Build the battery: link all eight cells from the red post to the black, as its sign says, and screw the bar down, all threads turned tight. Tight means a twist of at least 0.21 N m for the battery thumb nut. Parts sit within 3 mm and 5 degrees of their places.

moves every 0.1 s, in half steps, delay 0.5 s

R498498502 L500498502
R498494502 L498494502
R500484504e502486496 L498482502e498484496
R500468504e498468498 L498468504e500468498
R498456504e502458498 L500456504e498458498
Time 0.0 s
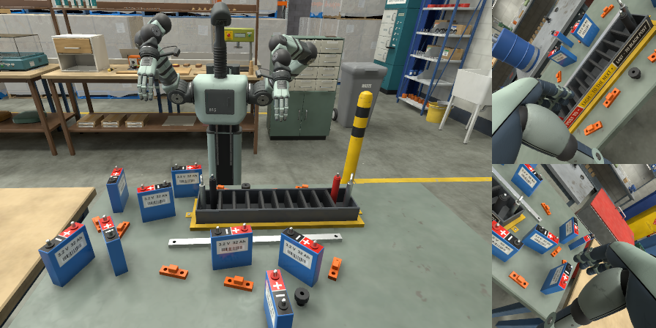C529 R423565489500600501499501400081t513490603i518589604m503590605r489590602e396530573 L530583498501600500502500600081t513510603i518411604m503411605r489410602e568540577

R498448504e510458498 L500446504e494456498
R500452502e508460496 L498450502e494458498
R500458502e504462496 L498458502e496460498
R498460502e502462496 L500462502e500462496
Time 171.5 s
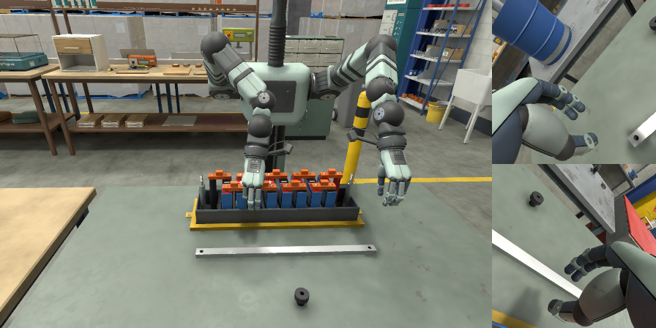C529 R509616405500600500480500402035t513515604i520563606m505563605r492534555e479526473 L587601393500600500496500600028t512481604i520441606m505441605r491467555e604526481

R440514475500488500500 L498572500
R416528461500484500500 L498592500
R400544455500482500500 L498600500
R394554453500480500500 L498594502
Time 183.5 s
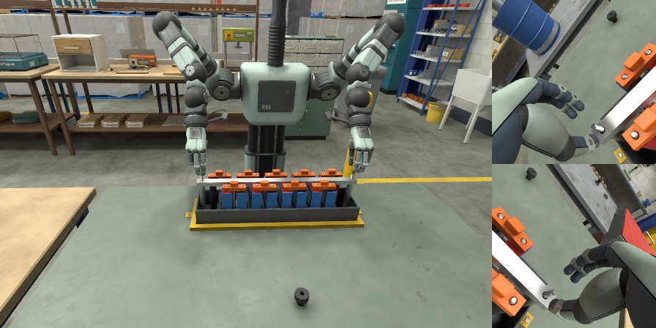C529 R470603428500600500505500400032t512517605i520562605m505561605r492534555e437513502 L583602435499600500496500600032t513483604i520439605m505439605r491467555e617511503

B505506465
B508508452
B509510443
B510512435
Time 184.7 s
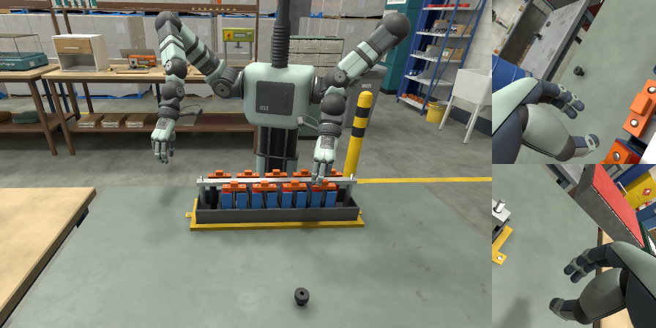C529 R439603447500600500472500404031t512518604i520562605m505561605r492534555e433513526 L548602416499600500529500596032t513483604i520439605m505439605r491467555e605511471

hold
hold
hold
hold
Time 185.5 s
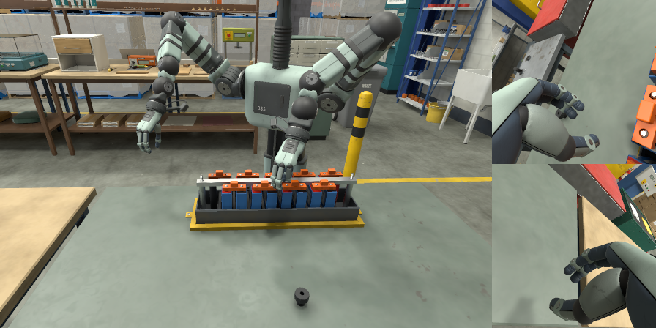C529 R425603463500600500454500411031t512518604i520562605m505561605r492534555e434513543 L526602411499600500547500588032t513483604i520439605m505439605r491467555e590511452

R516498502500490500500t500498500i500502500m500502500 L504502490500494500500t500502500i500497500m500497500
R536498502500478500500t500494500i500505500m500506500 L506506472500484500500t500506500i500494500m500494500
R562500499500464500500t500494500i500506500m500506500 L508516446500470500500i500494500
R586504499500450500500i500504500 L509528422500460500500m500496500
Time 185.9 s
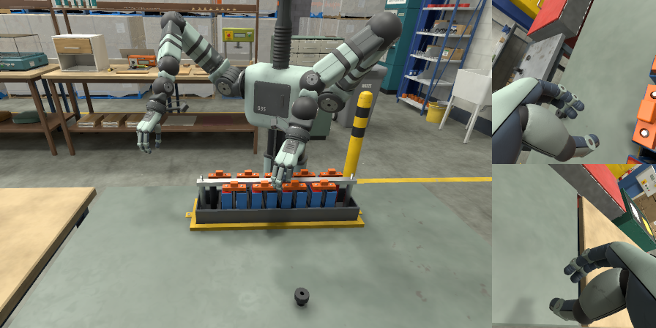C529 R425603462500600500454500411031t512518604i520562605m505561605r492534555e434513543 L526602411499600500547500588032t513483604i520439605m505439605r491467555e590511452

R602512499500444500500 L511542408500452500500
R610522499500444500500 L513550400500448500500
R614536499500446500500 L513554396500446500500
R614548499500450500500 L513556398498446500500
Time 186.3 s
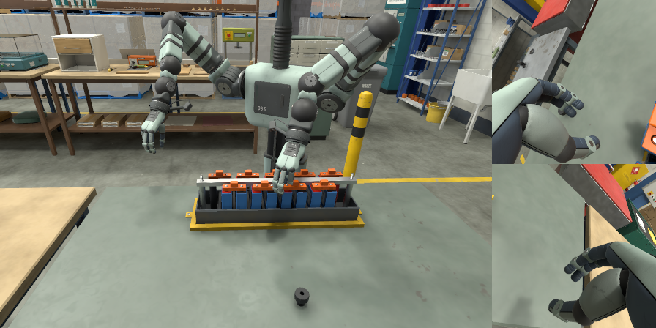C529 R430603462500600500465500406038t512515604i520565605m506565605r492534555e434513543 L526603406499600500539500592039t513486604i520435605m505435605r491467555e588512451

R610552499500458500500 L513554402498448500500
R604554499500464498500 L513548406500450500500e410596479
R600552499500468498500 L513538418500456500500e414598491
R592548501500474500500 L507526434498464500500e430608495
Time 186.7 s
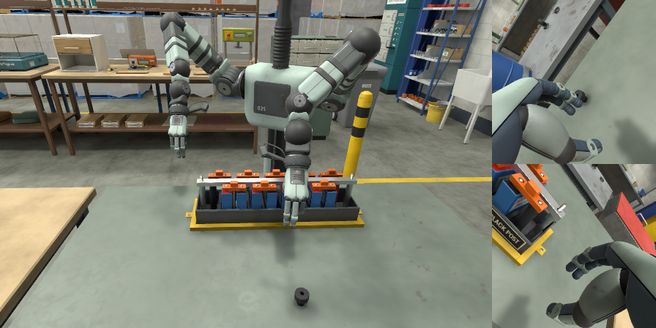C529 R453606462500600500506500400043t512512604i520567605m506567605r492534555e434514541 L528613385499600501502499600044t513489604i520433605m505432605r491467555e575520444

R590544501500478500500 L508518450498472500500e446606500
R594538501500482500500 L504510470498484500500e464584504
R584530501500486500500 L500502486496492500500e480554504
R558520501500490500500 Le492526502
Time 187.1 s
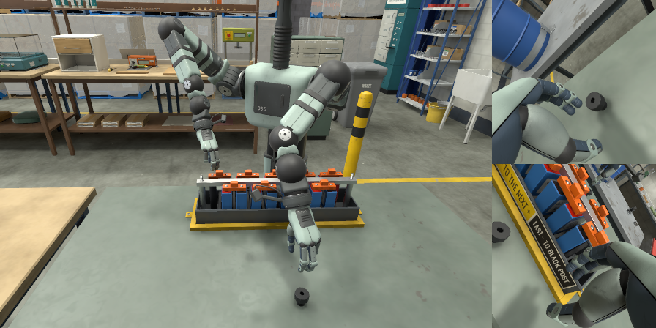C529 R477618462500600500537500407043t512512604i520567605m506567605r492534555e436517525 L531626363500600501463499593044t513489604i520433605m505432605r491467555e557538436

R532510502 L502496502
R512502502
hold
hold
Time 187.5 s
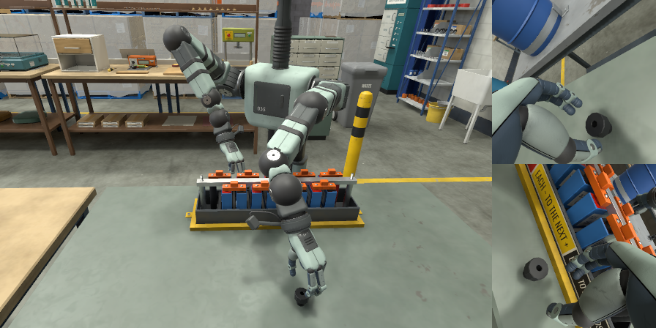C529 R497628462500600500551500414043t512512604i520567605m506567605r492534555e445523507 L532630353500600501447499585044t513489604i520433605m505432605r491467555e546558436

hold
hold
hold
L504498508
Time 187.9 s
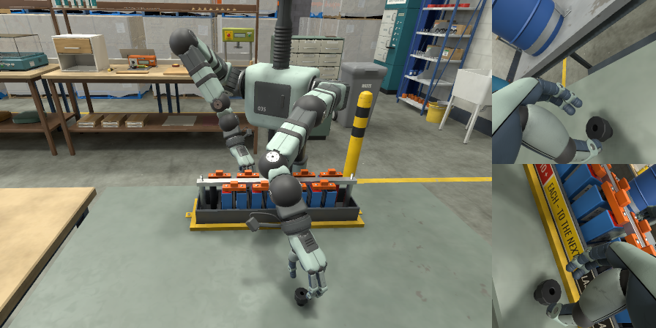C529 R503630461500600500554500416043t512512604i520567605m506567605r492534555e450525500 L532630352500600500447500585044t513489604i520433605m505432605r491467555e545561437

hold
hold
hold
R502508502498498500500 L504506504
R504518504 L506516502
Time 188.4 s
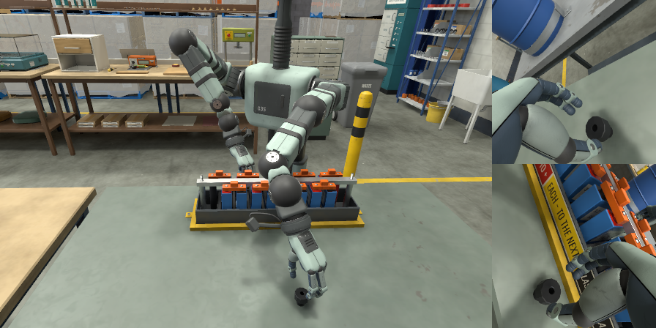C529 R503630461500600500554500416043t512512604i520567605m506567605r492534555e450525500 L532630352500600500447500585044t513489604i520433605m505432605r491467555e545561436

R502528502500500500500 L504528502
R500534502 L502536504
R500526502 L502530504
R500514502 L502516504
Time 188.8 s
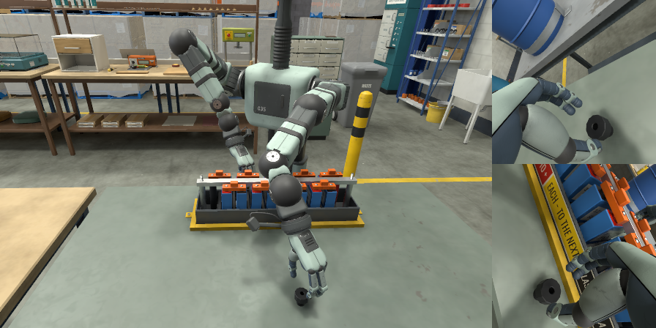C529 R503630461500600500554500416043t512512604i520567605m506567605r492534555e450525500 L532630353500600500447500585044t513489604i520433605m505432605r491467555e545560436

R502506504 L502506506
hold
hold
hold
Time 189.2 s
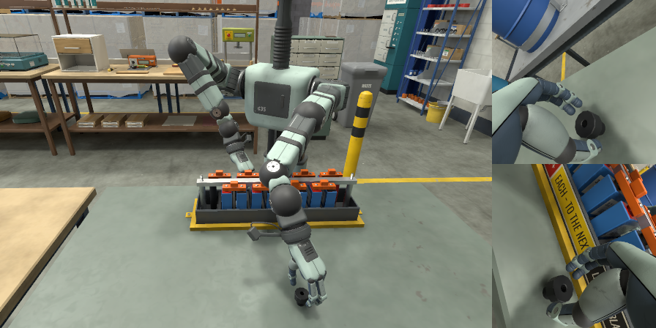C529 R503637462500600500554500416043t512512604i520567605m506567605r492534555e450530497 L532637352500600500447500585044t513489604i520433605m505432605r491467555e545565436

Rt500503500i500498500m500498500 L502498506t500498500i500502500m500501500
Rt500506500i500495500m500495500 Lt500495500i500505500m500505500
Ri500495500m500495500 Lt500495500
Rt500505500i500495500m500495500 Lt500495500i500505500m500504500
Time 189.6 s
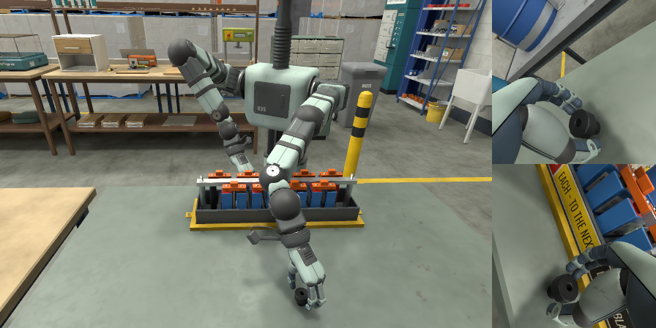C529 R503638462500600500554500416043t512512604i520567605m506567605r492534555e450532495 L532639352500600500447500585044t513489604i520433605m505432605r491467555e545568436

Rt500504500i500495500m500495500 Lt500496500i500505500m500504500
Ri500495500m500495500 Lt500497500i500505500m500504500
Rt500504500i500495500m500494500 Lt500497500i500505500m500504500
Rt500499500i500494500m500499500 Lt500497500i500505500m500504500
Rt500501500i500499500m500499500 Lt500501500i499500500m500504500
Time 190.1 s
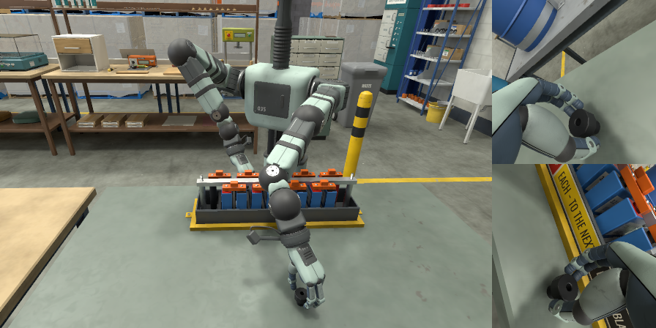C529 R503638462500600500554500416034t512517604i520563605m506563605r492534555e450532495 L532639352500600500447500585036t513485604i520437605m505437605r491467555e545568436

Rt501509498i499497499m500496498r500500499 Lm500502500
Rt502517496i499495498m499492497r500500497 Lt500493499i499504499
Rt502517496i499493498 Lt501485497i499508498m500504498r500499498
R500496502t501517496i499492498m500491497 L502496506t501488498i500506499m500503499r500500497
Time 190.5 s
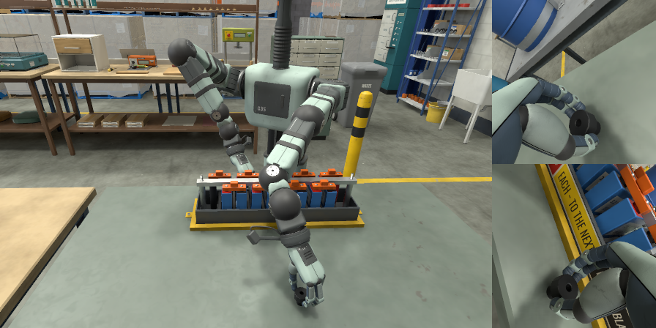C529 R503638462500600500554500416027t512518605i520558606m506558606r492534555e450532495 L532639352500600500447500585028t513482604i520442606m505441605r491467555e545568436

R500486502m500491497r500500498 L502484506t501488497i499507498m500504498
R500470502r500500498e494480516 L504472504t501487497i499508498m500505498r500500498
R502446504t501517496i499492498r500500498 L504468504i499509498m500506498r500500498
R502426504t501518495r500500498 L502472506t501486497r500500498
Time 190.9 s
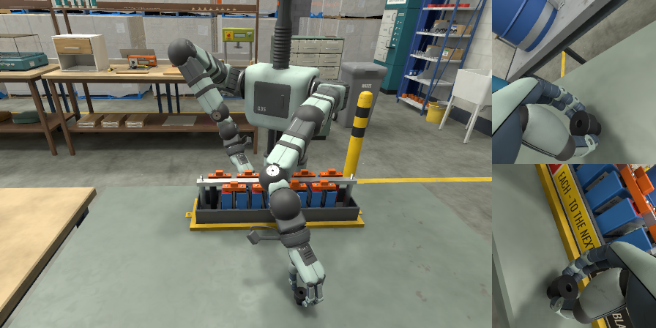C529 R503638462500600500554500416025t513519604i520557605m505558605r492534553e450532495 L532639352500600500447500585027t513482604i520443605m505442605r491467555e545568436

R500420504i499491498r500500498 L502480506r500500498
R500426504m500490497r500501498 Lt501485497r500499498
R502448502t502519495r500501498 Lr500499498
R500472500
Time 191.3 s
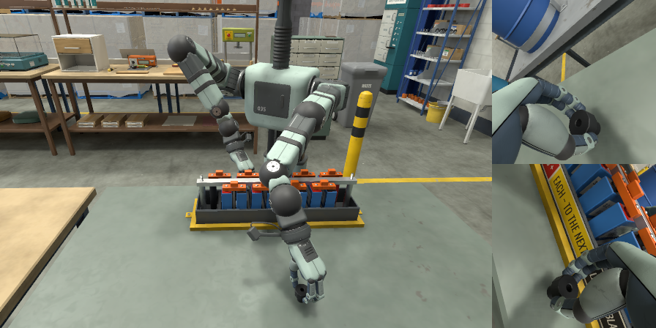C529 R503633461500600500554500416025t512520604i520556605m505558605r492534551e449529497 L533635352500600500447500585026t513481604i520443605m505443605r491466552e545565436

R500488500 Lt502484496i498509497m499507498r500499498
Rr500501499 Li498510497
Lr500499499
Lt502483496
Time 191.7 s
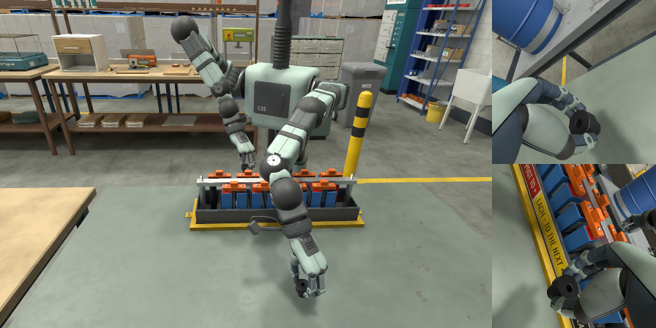C529 R503617462500600499555499416025t512520604i520556606m505558605r492535548e451516508 L533632353500600500447500585025t513481604i520443606m505443605r491466549e545562436

hold
Lt501482495r500499500
Li499510497 B500499503
B500496513
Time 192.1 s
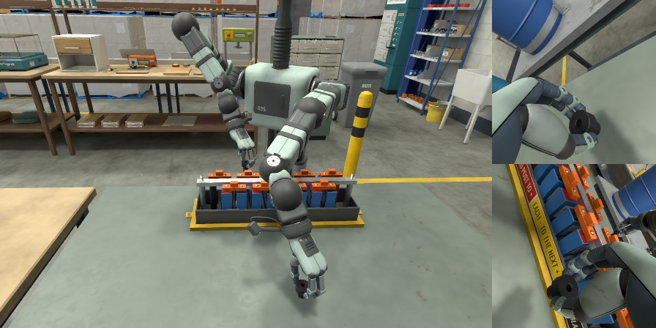C529 R503615461500600500555500416025t512520604i520556606m506558606r492536547e451514511 L532632352500600500447500585025t513481604i520444605m505443605r491465547e545562436

Lt501482495m501507497 B500492528
B500489542
B501486553
B501483561
B501481567
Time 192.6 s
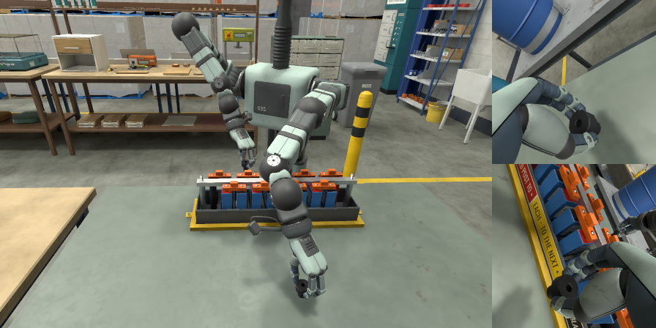C529 R503615462500600500555500416025t512520604i520556606m506558606r492536547e451514510 L533632352500600500446500584025t513481604i520444605m504443605r491464547e545562436

L500498506 B501481571
B501481572
B501481568
B501483561
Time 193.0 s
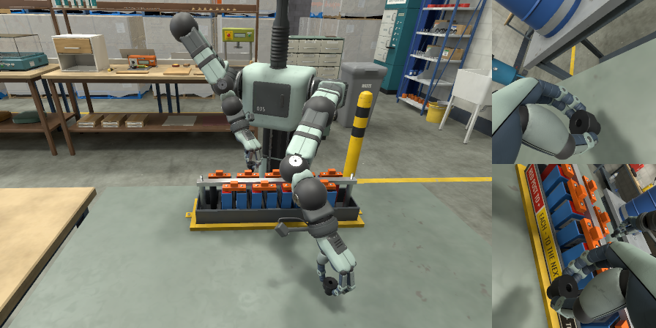C529 R509615460500600500564500424025t512520604i520556606m506558606r492536547e451514502 L551632355500600500437500577025t513481604i520444605m506443605r491463547e554562439

B501486552
B501489541
B500492529
B500496515
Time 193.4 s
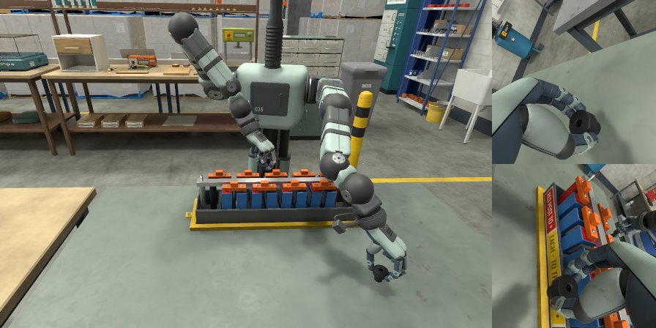C529 R519615458500600500579500439025t512520604i520556606m506558606r492536547e454514487 L583632365500600500422500562025t513481604i520444605m506443605r491463547e567562448

hold
hold
hold
hold
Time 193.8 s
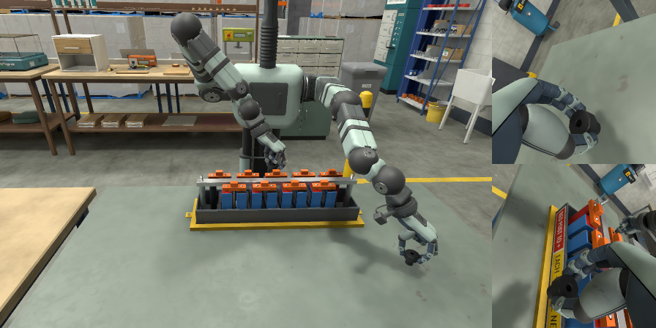C529 R527615458500600500588500453025t512520604i520556606m506558606r492536547e458514476 L606632376500600500412500548025t513481604i520444605m506443605r491463547e576562456

R496482500500502500500 L496488514500504500500
R492464494500504500500 L490474526500512500500
R478444480500514500500 L484456544500520500500e542406520
R464430464500522500500 L477444558500526500500e552396534
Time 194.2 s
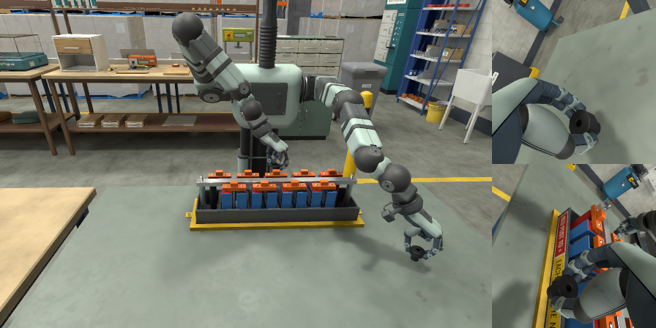C529 R529615458500600500589500455025t512520604i520556606m506558606r492536547e459514474 L609632379500600500411500546025t513481604i520444605m506443605r491463547e578562457

R446430448500532500500 L469434570500534500500e558392549
R425440433498542500500 L461428582500542500500e561394563
R411462429500550500500 L457424588502546500500e563404577
R405482437500552500500 L457424590502546500500e559418583
